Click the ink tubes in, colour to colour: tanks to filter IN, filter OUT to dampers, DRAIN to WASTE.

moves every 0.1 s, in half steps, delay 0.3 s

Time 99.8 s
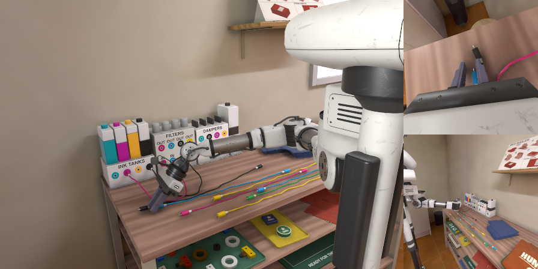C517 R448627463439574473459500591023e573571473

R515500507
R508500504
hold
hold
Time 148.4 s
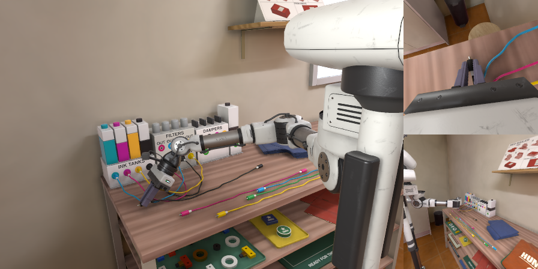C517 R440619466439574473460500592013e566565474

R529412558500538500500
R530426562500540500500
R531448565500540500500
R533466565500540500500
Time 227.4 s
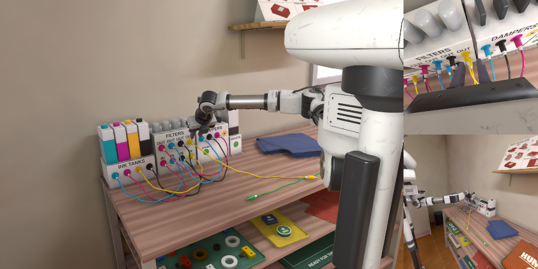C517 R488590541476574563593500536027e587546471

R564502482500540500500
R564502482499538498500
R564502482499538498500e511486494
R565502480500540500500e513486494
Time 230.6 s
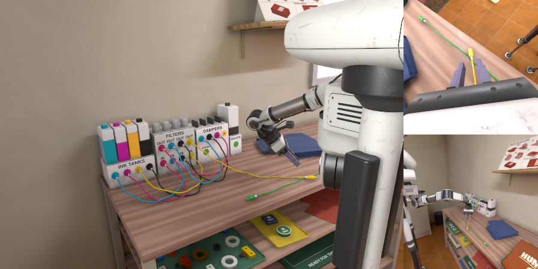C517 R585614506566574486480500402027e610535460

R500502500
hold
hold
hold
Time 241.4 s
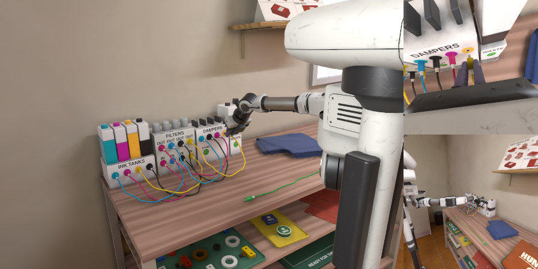C517 R522599566468574560588500547013e604550467

R493498509
R491498511499498498500
R493500511
R496500512
R495500510
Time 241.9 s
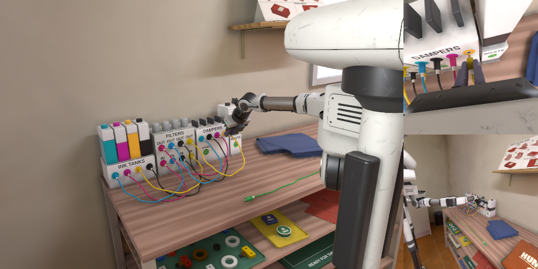C517 R520599568467574559587500548013e602551467

R494500513
R491500516
R489502518
R487502524
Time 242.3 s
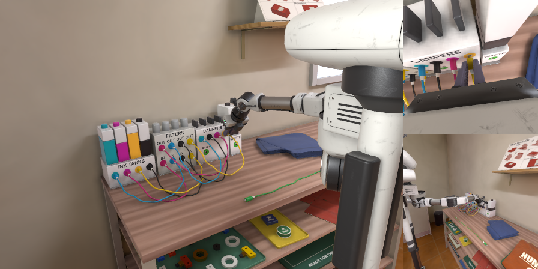C517 R520599569468575558587500549013e599551468

R487502524
R487502524
hold
hold
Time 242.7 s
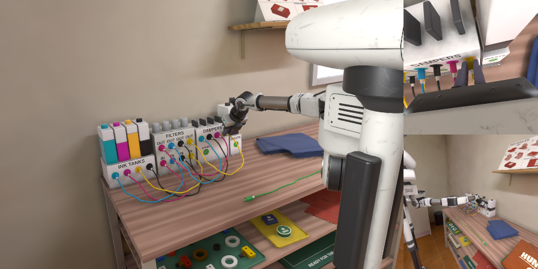C517 R519599571469576557587500549013e597552469

R491502516506500504500
R496500508
R498500501
R501498496
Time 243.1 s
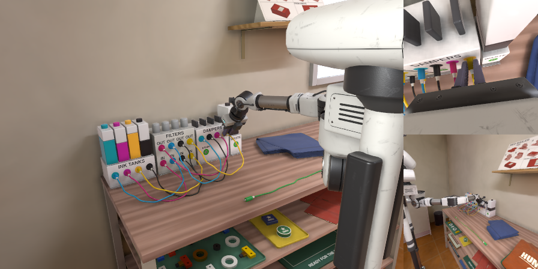C517 R519599571469576557587500549013e596552469

R502498495
hold
hold
R501498496500500500514
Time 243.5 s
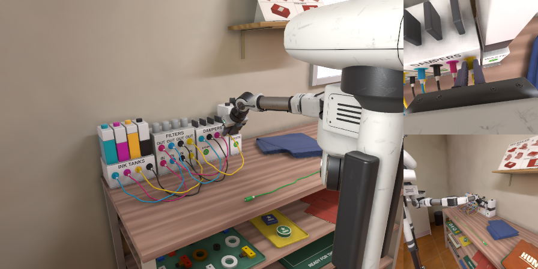C517 R519599571468574559587500548013e599551469

hold
hold
hold
R501498497
R505484490
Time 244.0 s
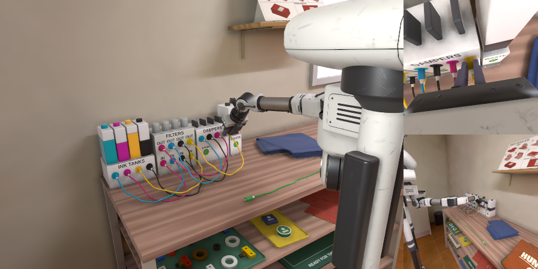C517 R519599570467574559587500548026e599551469

R512464479500498500500
R517454458500490500500
R519458438500480500500
R517476428500470500500
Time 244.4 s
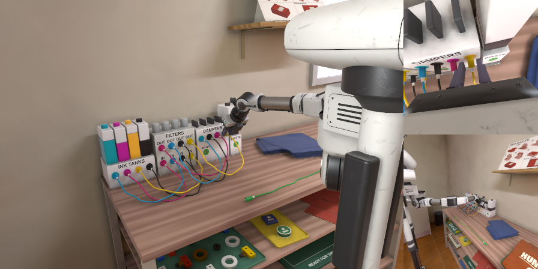C517 R520597569467574559587500549027e601549467

R514494423498464501500
R511506422498460501500
R510504420498460501500
R510502420498460501500
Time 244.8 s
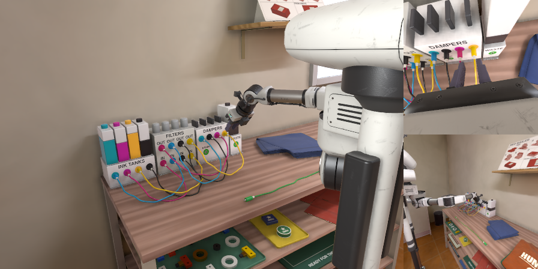C517 R524590556459574553579500561027e614548461

R510500420500458500500
R510502420500458500500
R512502420498458501500
R512500420498460501500
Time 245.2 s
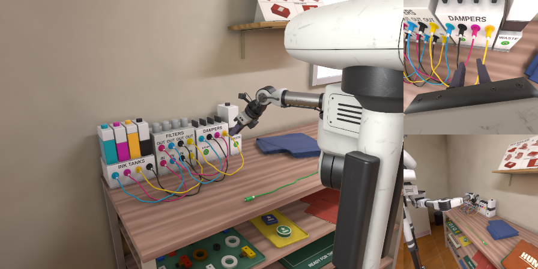C517 R526590540446574540560500580027e625553454

R514500419498460501500
R514500419498460501500
R515502421498460501500
R515504421500458500500
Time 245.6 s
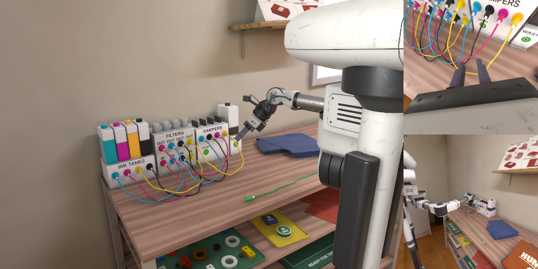C517 R529591524437574524535499594027e632559448

R514508419500458500500
R516516418498460501500
R516524418498460501500
R517538420498460501500
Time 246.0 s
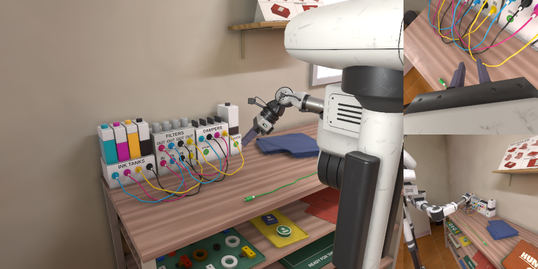C517 R532591508433574505507499600027e637565443

R517552422500460500500
R518566424500462500500
R516574429499464498500
R514568442497472499500
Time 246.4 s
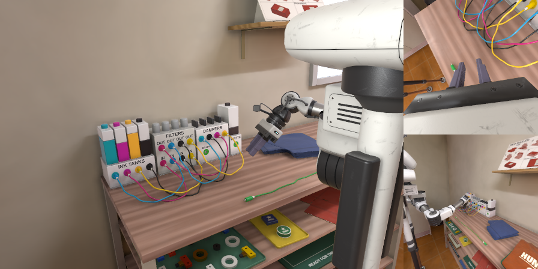C517 R535597491434574487480500598027e640572438

R509554459498480501500
R507532477500488500500
R504516486499492498500
R502508495
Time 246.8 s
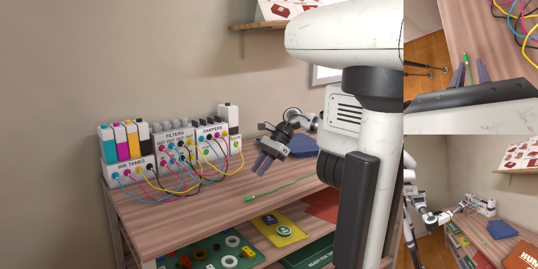C517 R539611478439574472458500591027e641581434

R499504498
R500502500
hold
hold
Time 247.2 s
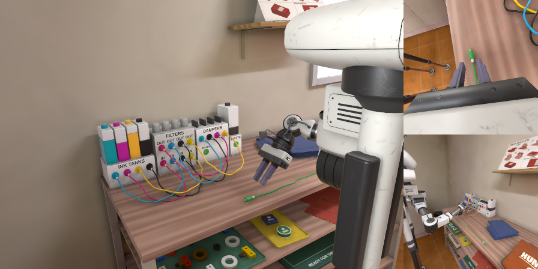C517 R539614476441574469454500589027e641582434

R487512494
R475524488501498502500
R462538481
R460542482
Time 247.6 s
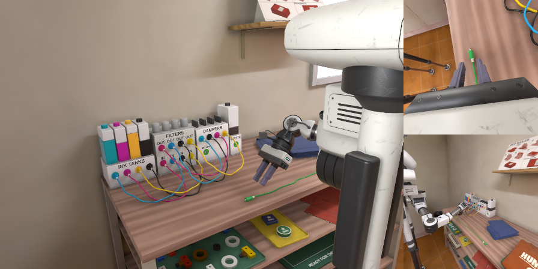C517 R539615475441574469454500589027e641582434

R467542484
R480538490
R490528495
R495516498
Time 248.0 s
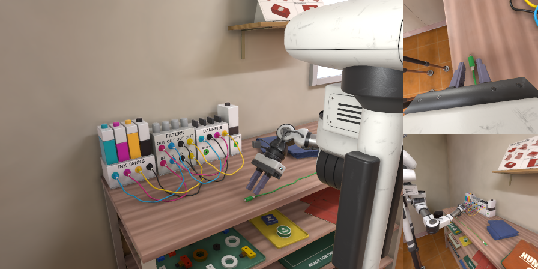C517 R531623472440574468453500588027e638586435

hold
R500502500
hold
R500500500502500499473
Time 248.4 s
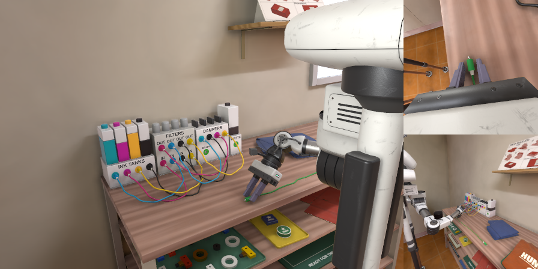C517 R530627471440574469453500588027e637588435

R500500500
hold
hold
hold
hold
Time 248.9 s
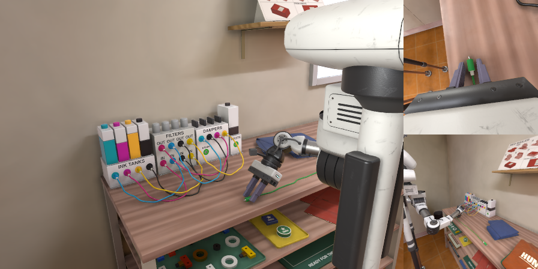C517 R530627471441574469453499588023e637588435

hold
hold
R497482510500504500500
R492460520500510500500
R486438532500518500500
